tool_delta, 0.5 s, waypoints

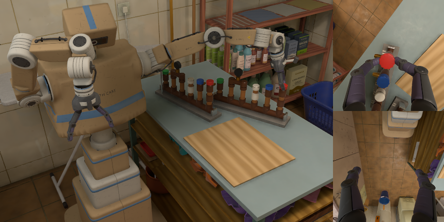R -281 710 1019, 0 100 0, 87 0 49, 126, tips 0 -74 146, 0 74 147. L 516 828 1505, 28 96 -6, -32 3 -95, 27, tips 0 19 144, 0 -24 146. Base. Camera 1826, -2 53 85, 100 4 0

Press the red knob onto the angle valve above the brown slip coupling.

R500499500500500500500 L499500501500500500509t500506501i500495501 B500500500
